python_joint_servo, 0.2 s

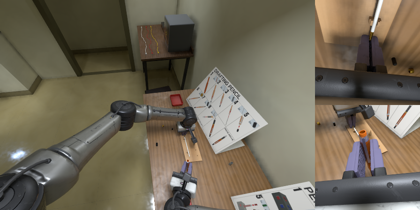R joints 73 6 -129 115 -18 -96 -76, 415 58 139, 92 33 -23, 38 -89 24, 12. L joints 61 26 -83 65 68 -73 -91, 602 192 20, 0 0 -100, -75 66 0, 2. Torso joints 387. Base. Camera 216 52 751, 46 43 -78, 68 -74 0
right.servo_j([1.281, 0.105, -2.249, 2.013, -0.310, -1.680, -1.319])
right.gripper.move(0.012)
left.servo_j([1.059, 0.450, -1.449, 1.128, 1.194, -1.282, -1.584])
left.gripper.move(0.002)
torso.move(0.387)
base.move(0.000, 0.000, 0.000)

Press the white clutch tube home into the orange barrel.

right.servo_j([1.281, 0.107, -2.250, 2.016, -0.310, -1.682, -1.319])
right.gripper.move(0.000)
left.servo_j([1.048, 0.448, -1.452, 1.128, 1.187, -1.271, -1.577])
left.gripper.move(0.000)
